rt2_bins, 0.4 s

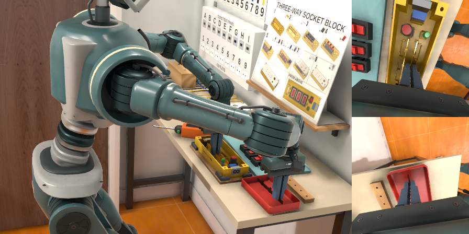R 468 -231 34, 0 0 -100, -100 -4 0, 4. L 403 50 36, 0 0 -100, -100 1 0, 4. Base. Camera -215 -1203 732, 33 86 -39, 94 -33 6

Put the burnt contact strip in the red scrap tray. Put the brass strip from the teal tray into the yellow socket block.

0 128 128 118 128 128 128 255 128 128 121 128 128 128 254 128 128 128
